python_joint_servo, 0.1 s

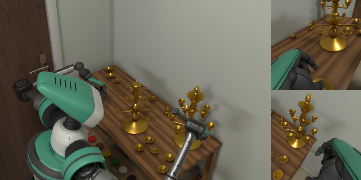R joints 117 67 -64 94 106 -88 15, 517 -270 309, -9 24 -97, 92 40 1, 38, tips 15 11 125, 15 83 125, 6 44 74, -10 40 66, -21 39 60. L joints 121 121 -99 120 122 -70 -12, 352 383 93, -14 -48 -87, -95 30 -1, 17, tips 15 -25 125, 16 -69 125, 6 -44 74, -10 -40 66, -21 -39 59. Torso joints 157. Base. Camera -166 -1066 1336, 36 71 -61, 90 -44 4
right.servo_j([2.042, 1.170, -1.116, 1.637, 1.855, -1.537, 0.258])
right.gripper.move(0.038)
right.move_thumb(0.015, 0.011, 0.125)
right.move_index(0.015, 0.083, 0.125)
right.move_middle(0.006, 0.044, 0.074)
right.move_ring(-0.010, 0.040, 0.066)
right.move_little(-0.021, 0.039, 0.060)
left.servo_j([2.116, 2.110, -1.735, 2.093, 2.131, -1.226, -0.205])
left.gripper.move(0.017)
left.move_thumb(0.015, -0.025, 0.125)
left.move_index(0.016, -0.069, 0.125)
left.move_middle(0.006, -0.044, 0.074)
left.move_ring(-0.010, -0.040, 0.066)
left.move_little(-0.021, -0.039, 0.059)
torso.move(0.157)
base.move(0.000, 0.000, 0.000)

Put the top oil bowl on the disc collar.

right.servo_j([2.039, 1.172, -1.117, 1.638, 1.855, -1.534, 0.257])
right.gripper.move(0.037)
right.move_ring(-0.010, 0.041, 0.066)
right.move_little(-0.021, 0.038, 0.060)
left.servo_j([2.111, 2.175, -1.787, 2.079, 2.122, -1.222, -0.290])
left.gripper.move(0.016)
left.move_middle(0.006, -0.044, 0.073)
left.move_ring(-0.010, -0.040, 0.065)
